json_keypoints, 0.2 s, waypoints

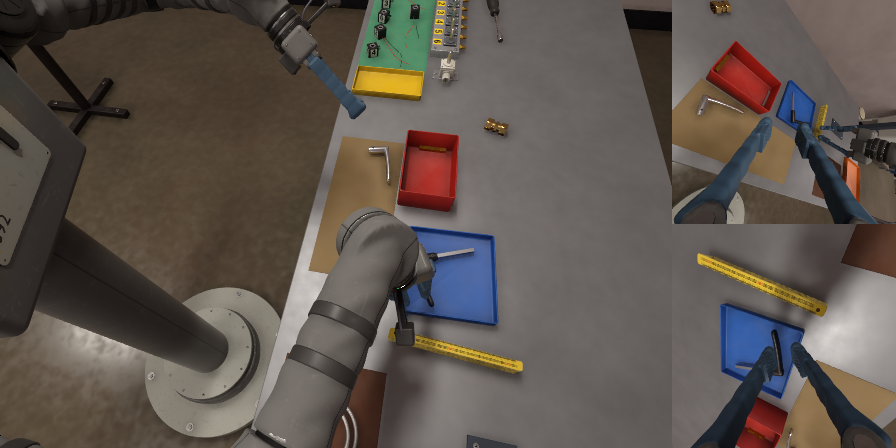R 625 -84 94, 31 7 -95, -93 -16 -32, 21. L 554 239 231, 62 -48 -63, -2 -81 59, 34. Camera 505 -292 733, -1 49 -87, 100 -7 -5
{"right": {"points": [588.0, -92.4, 207.7, 644.1, -80.7, 100.4, 606.3, -87.3, 87.5]}, "left": {"points": [479.4, 296.5, 306.3, 553.0, 217.6, 247.2, 554.2, 261.0, 215.3]}}

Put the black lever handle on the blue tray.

{"right": {"points": [538.8, -106.2, 226.8, 612.3, -88.2, 131.5, 577.3, -94.0, 112.0]}, "left": {"points": [479.4, 296.2, 306.3, 553.0, 217.6, 247.0, 554.2, 261.0, 215.2]}}
